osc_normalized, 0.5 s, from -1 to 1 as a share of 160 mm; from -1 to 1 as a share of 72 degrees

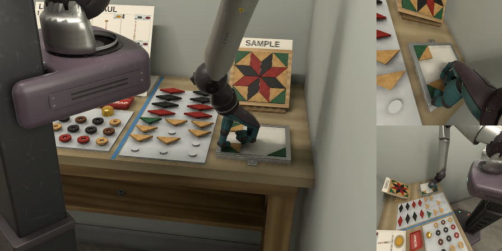R 448 -25 4, -10 2 -99, 98 -18 -10, 21, tips 17 22 106, 17 72 108, 6 43 73, -10 40 65, -21 39 58. Base. Camera -315 -735 608, 57 68 -46, 76 -65 0

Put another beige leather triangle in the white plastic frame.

[-0.014, 0.000, 0.021, 0.000, 0.000, 0.000, 0.56, 0.000, 0.000, 0.000, 0.000, -0.001, -0.006, 0.000, 0.000, 0.000, 0.000, 0.000, 0.000, 0.000, 0.000, 0.000, 0.000, 0.000, 0.000]
